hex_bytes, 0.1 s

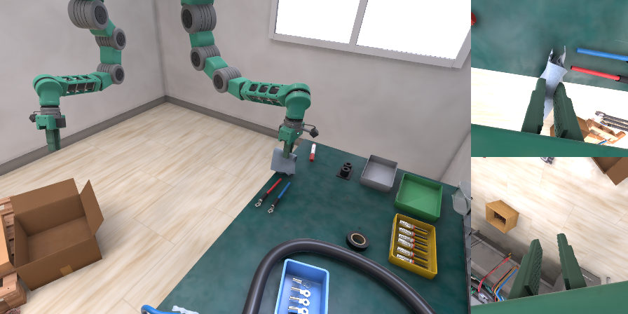R -694 606 883, 2 91 -42, -4 42 91, 24. L 216 590 856, -2 100 -2, -60 -3 -80, 13. Base. Camera 1439, 2 57 82, 100 -3 0

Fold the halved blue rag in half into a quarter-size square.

800800800800800800C427FE77A86A8207F4802EE8800800800
